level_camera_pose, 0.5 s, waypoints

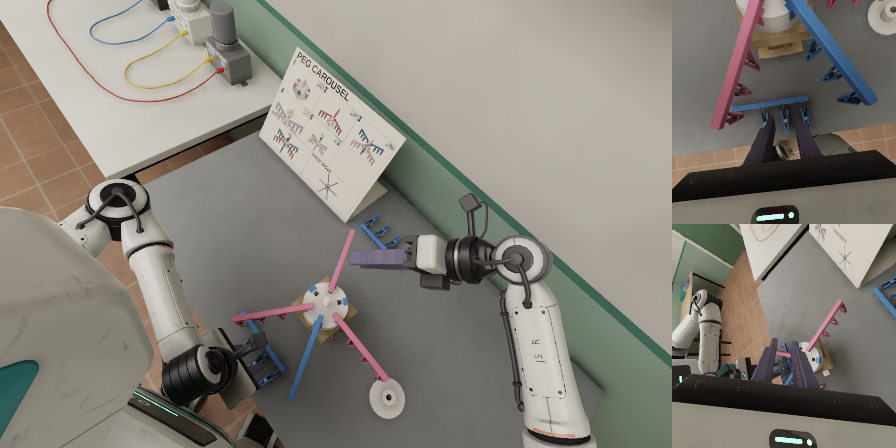R 125 537 231, -68 69 25, 73 67 11, 25. L -70 772 85, 22 96 18, 64 0 -77, 33. Base. Camera 832, 13 86 49, 99 -14 0
R531634308432569525573567511025 L482693271522596518564500423033 B500500500

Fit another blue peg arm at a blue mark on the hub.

R540625322418551525557578527025
